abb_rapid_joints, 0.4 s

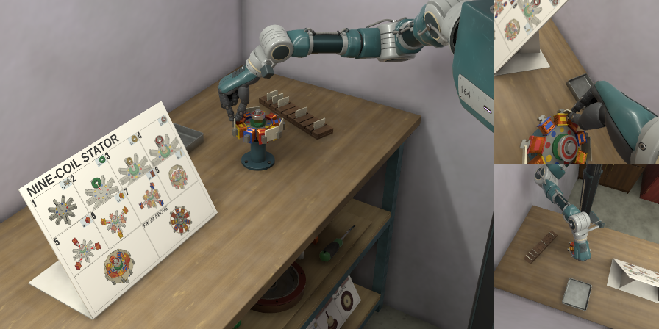R joints -16 56 20 104 45 -64 24, 452 -488 943, 1 1 -100, 94 -35 1, 0, tips 15 38 125, 17 51 126, 7 45 64, -10 42 57, -22 42 52. Torso joints 785. Base. Camera 895 1049 1858, -25 -80 -55, -95 30 -1
MoveAbsJ [-16.0,56.0,20.2,104.1,44.6,-63.6,23.6], vmax, fine, tool0;
g_MoveTo 0.0;
Set_thumb [15.2,38.3,124.5];
Set_index [16.6,51.5,125.6];
Set_middle [6.6,44.7,64.2];
Set_ring [-9.9,41.9,57.2];
Set_little [-21.7,41.6,52.3];
Set_torso [784.7];
Set_base [0.0,0.0,0.0];

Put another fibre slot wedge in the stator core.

MoveAbsJ [-15.9,55.5,19.7,103.5,44.2,-62.8,23.4], vmax, fine, tool0;
Set_thumb [17.0,47.0,121.8];
Set_index [17.6,47.5,123.5];
Set_middle [6.6,44.8,64.1];
Set_ring [-10.3,41.4,57.8];
Set_little [-21.2,41.2,52.4];
